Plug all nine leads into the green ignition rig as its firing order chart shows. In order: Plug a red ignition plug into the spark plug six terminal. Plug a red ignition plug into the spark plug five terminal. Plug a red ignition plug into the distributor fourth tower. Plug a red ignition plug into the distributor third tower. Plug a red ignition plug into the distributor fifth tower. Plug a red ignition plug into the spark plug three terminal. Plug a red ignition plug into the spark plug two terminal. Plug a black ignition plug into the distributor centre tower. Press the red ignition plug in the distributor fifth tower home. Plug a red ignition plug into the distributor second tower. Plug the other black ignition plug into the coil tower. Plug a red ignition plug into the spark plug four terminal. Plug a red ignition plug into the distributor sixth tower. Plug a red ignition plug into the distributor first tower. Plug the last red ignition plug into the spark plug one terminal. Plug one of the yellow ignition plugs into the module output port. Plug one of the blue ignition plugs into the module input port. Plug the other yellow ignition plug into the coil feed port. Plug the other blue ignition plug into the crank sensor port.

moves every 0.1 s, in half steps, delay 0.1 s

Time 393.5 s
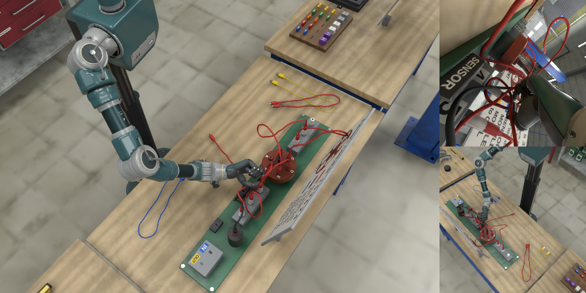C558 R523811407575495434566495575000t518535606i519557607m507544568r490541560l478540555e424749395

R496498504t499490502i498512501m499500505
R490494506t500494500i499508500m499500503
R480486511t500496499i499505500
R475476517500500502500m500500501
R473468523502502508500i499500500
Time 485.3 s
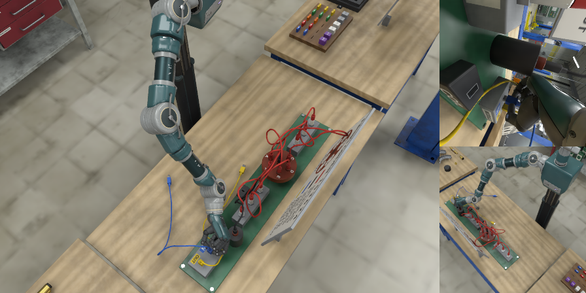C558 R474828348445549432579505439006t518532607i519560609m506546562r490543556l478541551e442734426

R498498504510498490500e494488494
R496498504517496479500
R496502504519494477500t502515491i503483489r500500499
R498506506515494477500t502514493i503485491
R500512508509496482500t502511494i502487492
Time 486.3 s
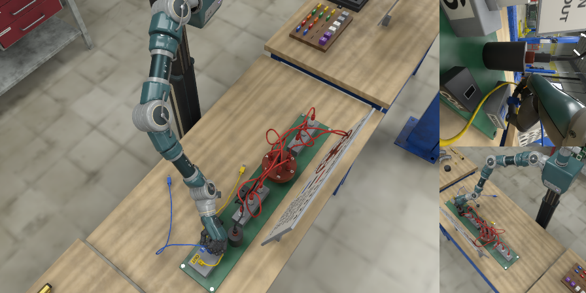C558 R474830349461567437581493442006t517532606i518561608m506546562r490543555l478541551e436731426

hold
R498510506
hold
Rt503518491i504480488m500499501
R498506504502500502500t503512495i503486492m500499503r500499502l500499501
R498500502502500504500t502502499i501498497m500498507r500499504l501499503
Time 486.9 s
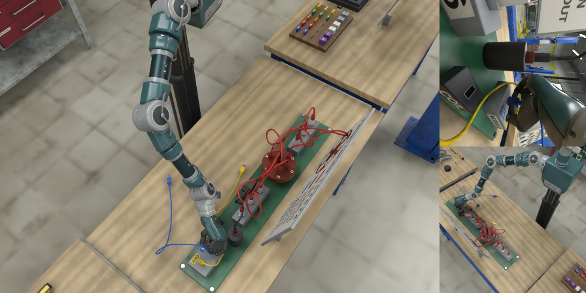C558 R474830349461567437581493442006t517532606i519561609m506545563r490543556l478541551e436731426

R498500504502500504500t501494500i499507499m500500506r500498508l501498507
Rt500493501i497509499m500499508r500499506l500499505
Rt500492502i497509500m500500506r500499504
R498496504498498502500t500496500i499504500r500500504l500500502
R498488502496492504500t500499499i499500500r500500505
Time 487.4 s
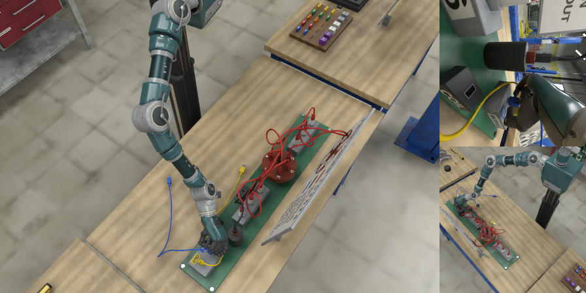C558 R474831349460567437582495443018t517524607i517570607m506544574r490540564l478539557e436730425

R498480500492486508500i500499500m500500501r499500505
R498482500488480511500r499500504l500500501
R500488502484476509500
R500492504482474509500r500500499
R500490502484474509500l501500501
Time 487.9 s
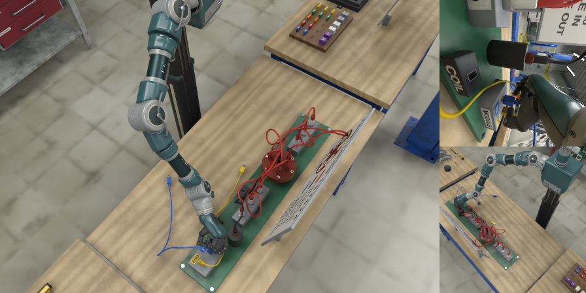C558 R474827348468556423591496460017t517524606i517570607m506544574r489540569l478539559e433729426

R500490502484474507500
R500492502484474507500r500500498
R500494504484474507500
R500492504486478507500
R500494504492486504500
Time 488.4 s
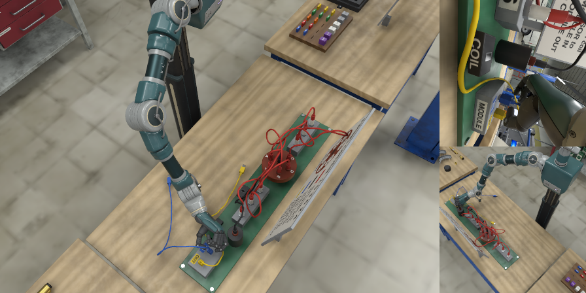C558 R475825348483544412598498481017t517525606i517570607m506544574r490540567l479539560e431730426

R500494502496494502500
hold
R498498502
Re510502500
R500498504
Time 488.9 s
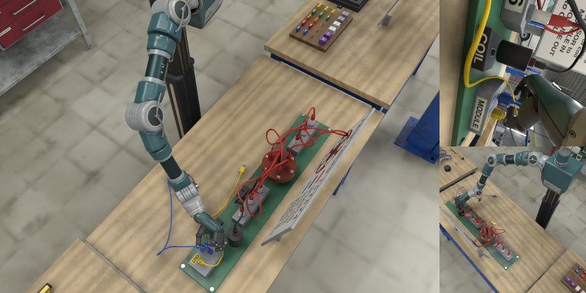C558 R475824347487541410599500485017t517525606i517570607m506544574r490540566l479539560e432730426

hold
Rt500502500i500497500
R496498502500498500500t500505500i500495500
hold
R496498502i500495500
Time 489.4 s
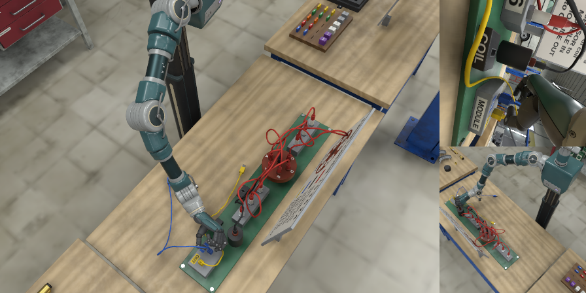C558 R475824347487542410599500486012t517528606i517566608m506544574r490540566l479539560e432730426

Ri500495500
Rt500501500i500495500
Rt500502500i500495500
Rt500503500i500495500
Rt500504500i500495500
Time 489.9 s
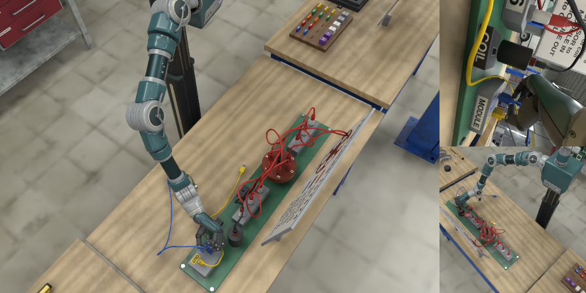C558 R475824347487542410599500486005t517532606i518559608m506544574r490540566l479539560e432730426

Ri501495500
Rt500504500i501495500
Rt501500500
R498500502t501505497i501494496m500500498r500500498l500500499
R496508504500500492500t502512493i503488491m500500497r500500497l500500497
R496514508497500484500t502517489i504484487m500500497
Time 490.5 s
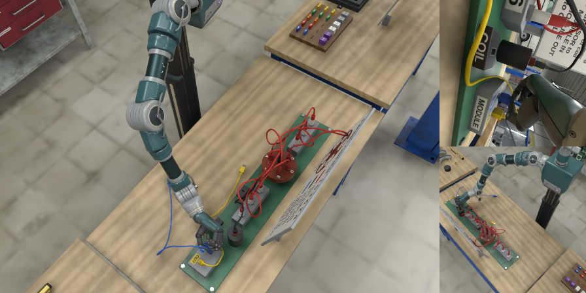C558 R475824347488541410599499486000t518535606i519554608m506544573r490540565l479539559e432731427

R496522510497500484500t502516491i503485489m500500497r500500497l501500497
R498528510499500488500t503518490i504483488m500500497r500500497
R498526510502500492500m500500497l501501498
R498520510502498496500t503517490m500500497r500500497l500501498
hold
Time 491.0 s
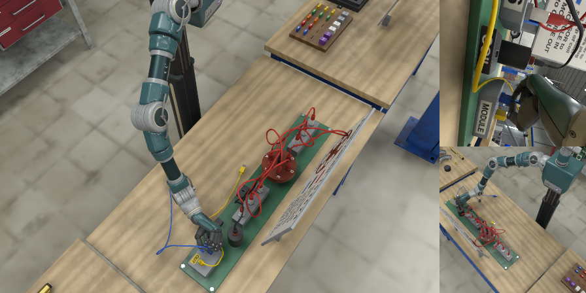C558 R474826347492540409598486485000t516536605i519555608m506544569r490540561l479540555e434736429

Ri504482488m500500497r500501497l500500498
hold
Rm500500497r500501498l500501498
R498518510
R498508510504500508500
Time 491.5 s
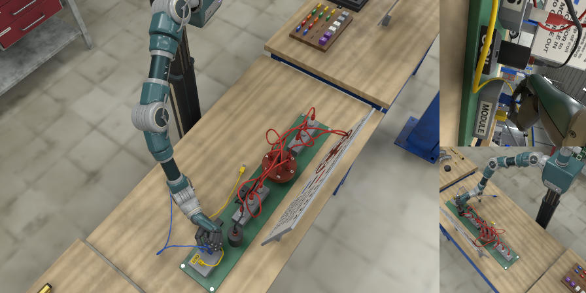C558 R474826347493540409598485486000t516537605i519554607m507544565r490541558l478541552e434736429

R500500508505500516500m500501499r500501499l500501499
R500494504503500518500
R500492504503498516500
R500492504500498510500t503517489i504482488r500501499
hold
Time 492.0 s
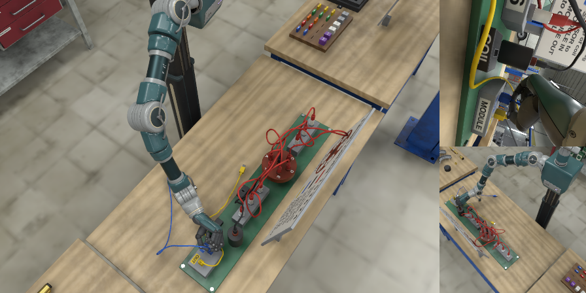C558 R475825347488542410599498486000t517537606i519554608m507545563r490542557l478542551e432731427

hold
R498494504
R498496504t502511495i503490493m500500502r500500502l500499501
Rt501499499i500504498m500500504r500498506l501498505
Rt500491501i499514500m500498508
R498492508t499488501i498515500m500499509r500499507
R499490516i499512501l500500502
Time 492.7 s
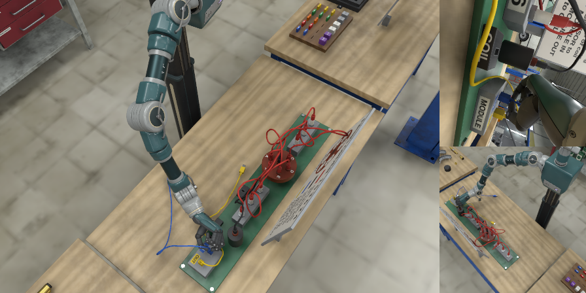C558 R474825347488541410599499486006t518532606i518562607m507543569r490541562l479540555e431730427

R497484524i499504500r500500502
R495474530r500500502l500500502
R489454525502502502500i500499500
R481438521506502506500
R467432530515502511500l500500501
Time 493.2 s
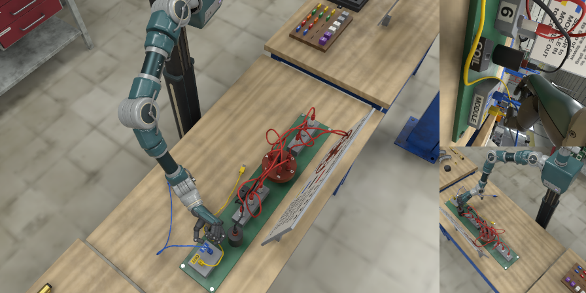C558 R473819352487542410599499486017t517524607i517570608m507544574r490540566l478540558e426723425

R460438548523504513500
R463456562531506513500l500499501
R471476567535508510500
R479490569534510506500
R487496573534510504500
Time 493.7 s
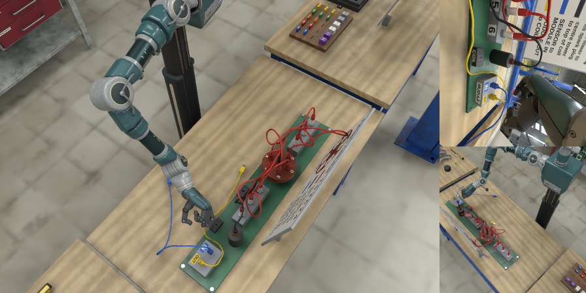C558 R464806365478559422598513483017t517524607i517569608m507544574r490540566l478539559e412702427

R494498574534512502500l501500500
R496500576536512502500
R500500576536512500500
R506498576534514498500
R509500572534514496500
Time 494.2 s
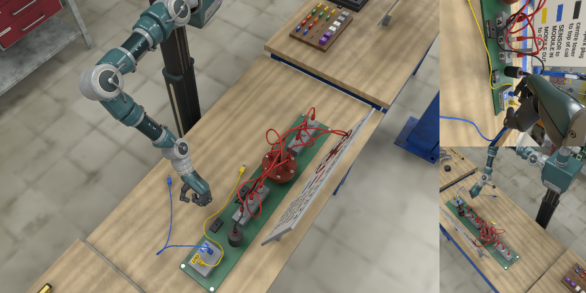C558 R462807388469581450595523478017t517524607i517569608m507544574r490540566l479539559e407693430

R511500566534514494500
R515500563534514492500e494498504
R517500561534514490500
R521500559533514488500
R525500559533514488500
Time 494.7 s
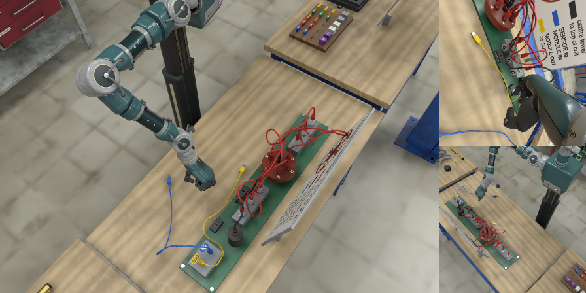C558 R466807406471594482593524473017t517524607i517569608m507544574r490540566l479539559e406691430

R531500561531512488500
R535502562531512487500
R541502564529514483500
R545502564529512481500
R551500564527510479500
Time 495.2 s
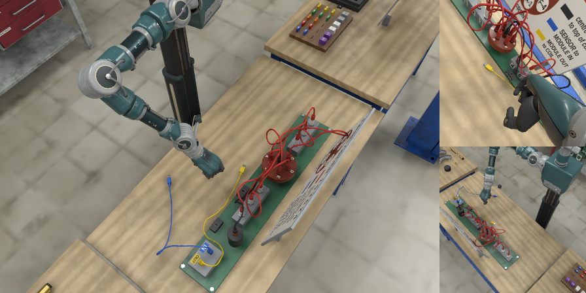C558 R474808421481598510593521469017t517524607i517569608m507544574r490540566l479539559e407692429

R559502559525510479500
R567512555523510477500
R568522545519508475500
R554538532513504479500
R535552518509502486500
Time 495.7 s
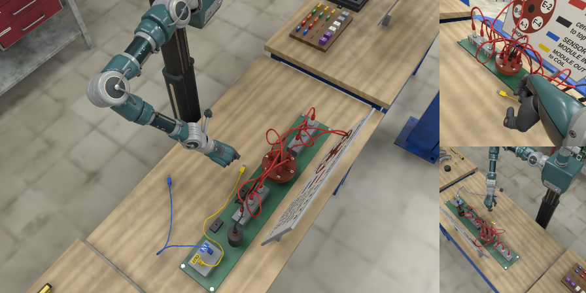C558 R493811436506594534593508464017t517524607i517569608m507544574r490540566l479539559e413704426

R525560513507502488500
R522564505505500488500
R516568501506500492500
R510558500504500496500e544540494
R504544502e534530496
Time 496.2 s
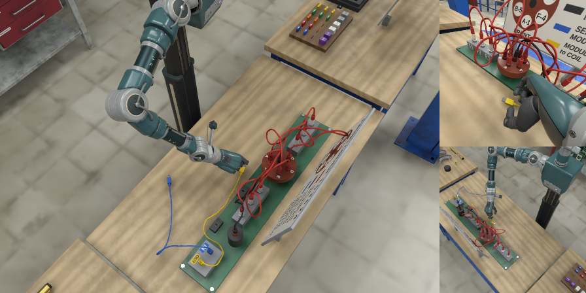C558 R500828438515590540593501464017t517524607i517569608m507544574r490540566l479539559e424718424

R502528502500500498500
R498516502
R498506502
R498504504
hold
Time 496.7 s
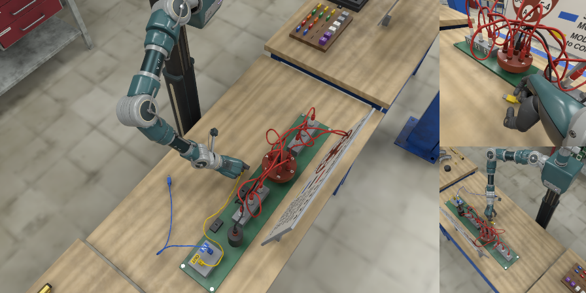C558 R500834437516590541593500464017t517524607i517569608m507544574r490540566l479539559e427721424

hold
R500498502
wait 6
R500500504
hold
hold
R518516497498502500500
R534532492
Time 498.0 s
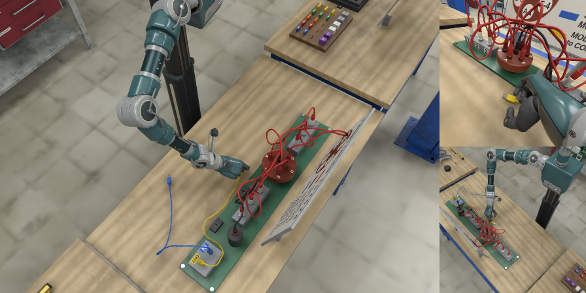C558 R501834437516590541593500464017t517524607i517569608m507544574r490540566l479539559e429722424

R528536495500502500500
R510532500
R498526504
R496518504
R498510502
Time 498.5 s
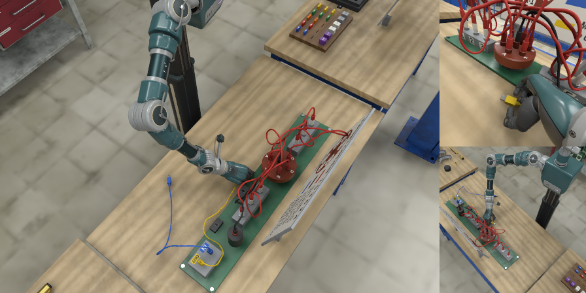C558 R505843436516590541593500463017t517524607i517569608m507544574r490540566l479539559e435729425

R500506502
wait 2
R498498504
hold
Rt500503499i500497500
Rt500505499i500495500
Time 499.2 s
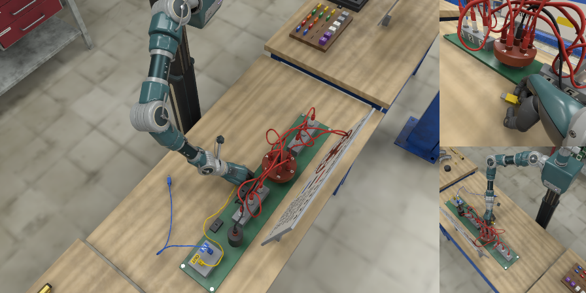C558 R505844436516590540593500462017t517524607i517569608m507544574r490540566l479539559e435730425

hold
Rt501503500i501495500
Ri501495500
Rt500502500i500495500
Rt500503500i500495500
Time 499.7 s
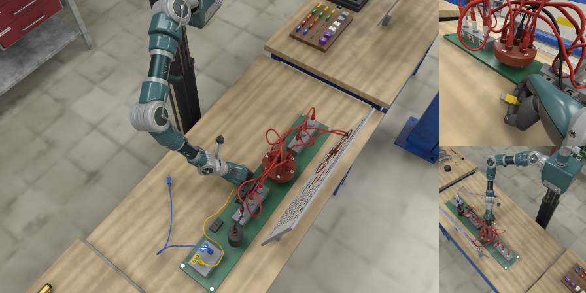C558 R505844436516590540593500463008t518530606i518561608m507544574r490540566l479539559e435730425

Rt500502499i500497499
Rt501508496i502491495m500500498r500500497l500500498
Rt501515492i503486490m500500497
Rt502517491i504484489m500500497r500500497l501500497
Rt502518490i503481488m500500497r500500497
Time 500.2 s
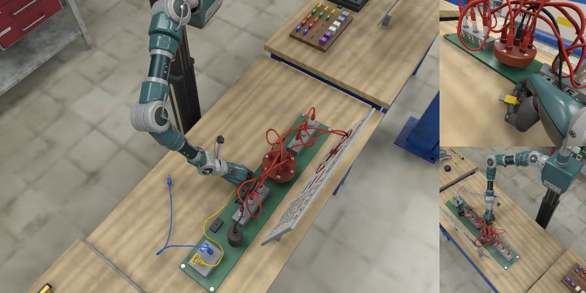C558 R505844436516590540593500463005t518532606i520560608m507544571r490540564l479539557e435730425

Rt502518491m500500497l501501498
Rt501518490m500500497r500500497l500500498
Rm500500497r500500497l500500498
hold
Rm500500497r499500497l500501498
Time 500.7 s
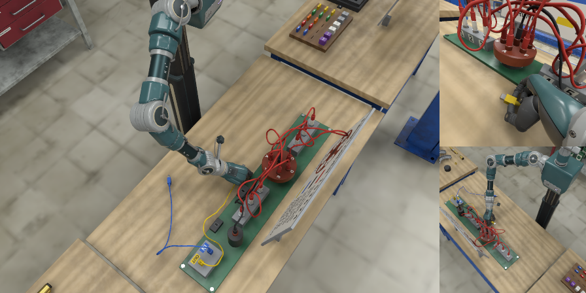C558 R505844436516590540593500463005t519532607i518560608m507544567r491540560l479540554e435730425

hold
hold
R498486504m500501498r500501499l500501499
R498472504
R498454504
R494438504500500502500r500501499l500501499
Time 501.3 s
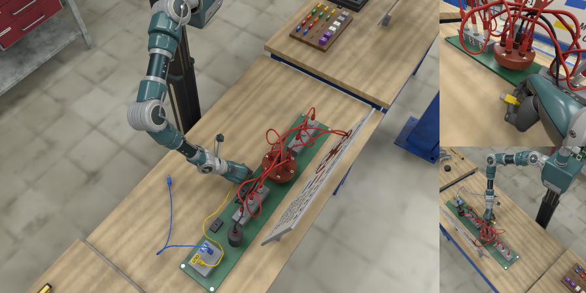C558 R505839436516590540593500463006t519532607i518560608m507545563r490541557l478541552e432726424

R486418501498502506500
R478404497496504508500
R470400491493504512500r500502499
R463404486487504515500
R459420482481502519500
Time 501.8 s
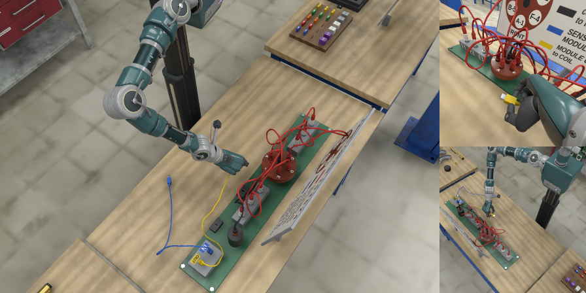C558 R498814431508594534591507460006t519532607i518560608m507545563r490543556l478542551e417706425

R457438476477502523500
R461458470473502523500
R460476466471502523500
R462490464471500523500
R464496464471500523500
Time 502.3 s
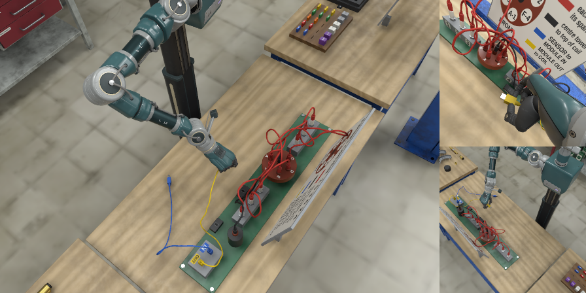C558 R487804422490599512588514455006t519532607i518560608m507545563r490543556l478542551e409698428

R468498465469500521500
R472498465469498521500
R472500465469498521500
R474500463469498521500
R476498461467498522500
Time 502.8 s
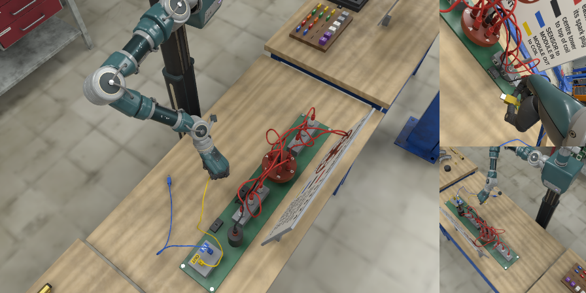C558 R478804409469593482585519451006t519532607i518560608m507545563r490543556l478542551e409698428

R478498459467498522500
R480498459467498520500
R482498459467498520500
R484498459467500520500
R488500457467500520500
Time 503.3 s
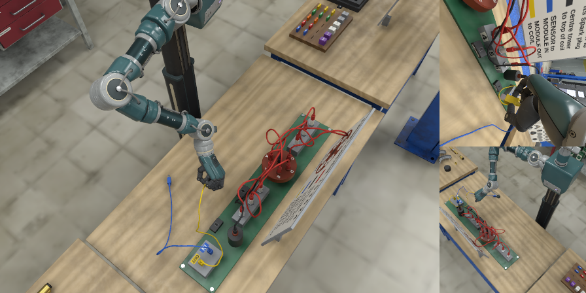C558 R472803396453576455582519446006t519532607i518560608m507545563r490543556l478542551e414703426

R492498456467498518500
R494498456467498518500
R498500456465500516500
R504508456465500514500
R514528453464502510500
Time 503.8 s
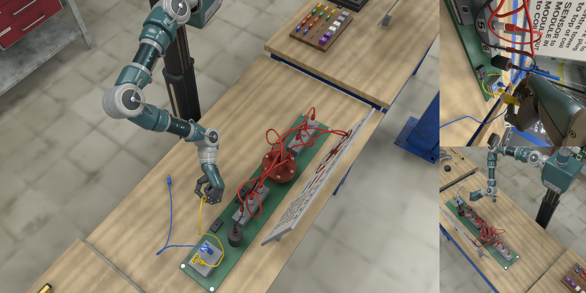C558 R471803382444551435580513442006t519532607i518560608m507545563r490543556l478542551e422712424

R524548457468502504500
R529560473478502497500
R525562487488502493500
R518552497496500492500
R512538499
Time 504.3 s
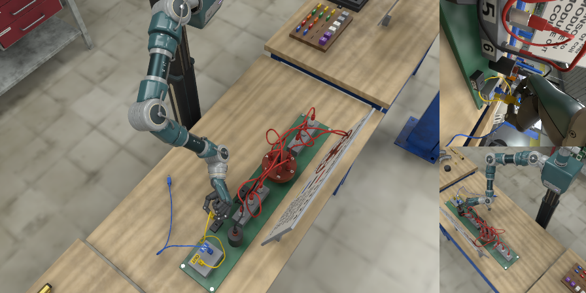C558 R477818375443540428579502438006t519532607i518560608m507545563r490543556l478542551e436729425

R506524502500500496500
R502514502t499518489i504481487
R500506502
hold
hold
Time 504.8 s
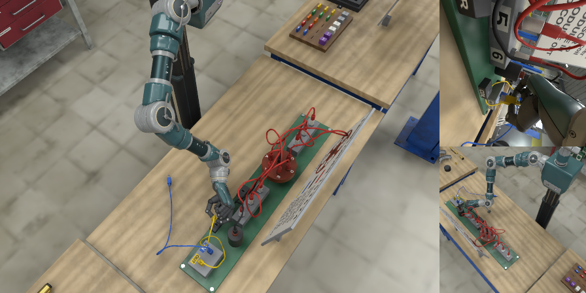C558 R478822375444541428579500438006t517532607i519560609m507545563r490543556l478542551e438732426

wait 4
Rt502517490
hold
hold
R500508502500500492500
R500518502499498484500
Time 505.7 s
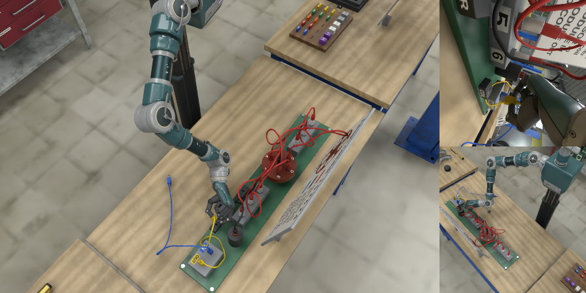C558 R478822375444541428579500438006t517532607i519560609m507545563r490543556l478542551e438732426

R500522502499498482500
R500520502499498482500
R500518502499500488500
R500514504
R500510504
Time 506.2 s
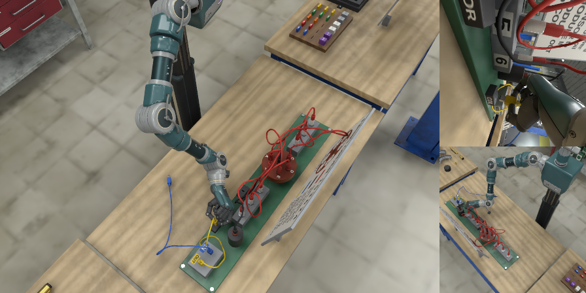C558 R478828374451548428578489439006t517532607i519560609m507545563r490543556l478542551e438735427

R500508504
R500506502
R500506502
hold
hold
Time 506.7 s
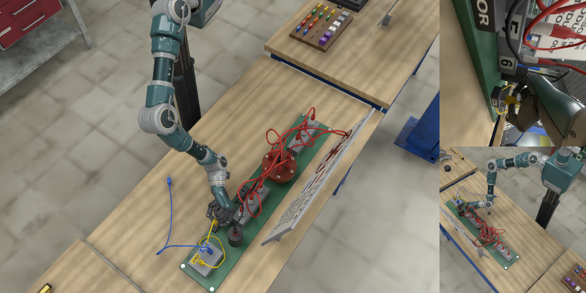C558 R478830374450548428578489439005t517532607i519560609m507545563r490543556l478542551e439737428

hold
R500504504498500498500
R500508506496500494500
R500512508494500492500
R500516508492500490500t504517490
R500518508494498490500
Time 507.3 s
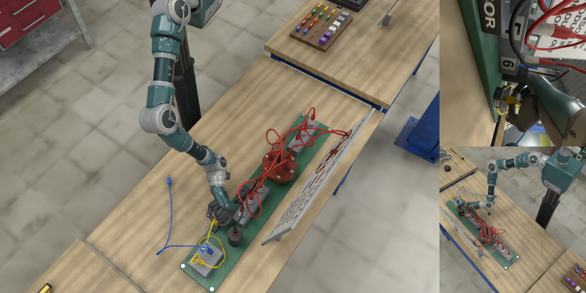C558 R478832375452548426577483439005t515532606i519560609m507545563r490543556l478542551e440740429

R500520506496498492500
R502518506496500494500
R502516506498500494500
hold
hold
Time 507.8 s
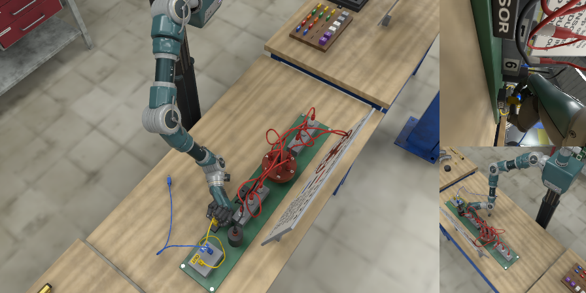C558 R478834375456547424576475440005t514533606i519561609m507545563r490543556l478542551e441742431

R502510504500500500500
hold
hold
R504510506498500508500t508517491
R508512506497500516500
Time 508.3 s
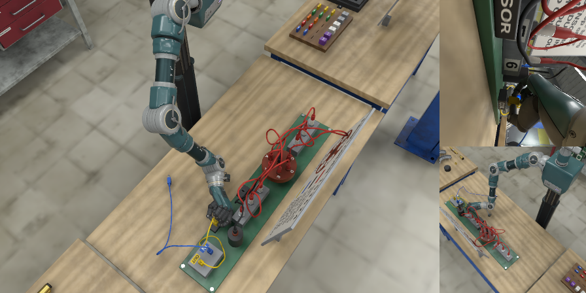C558 R478834375455546423576475440005t514533606i519561609m507545563r490543556l478542551e442743431

hold
R506508506498500504500
hold
hold
R504508504512498499500
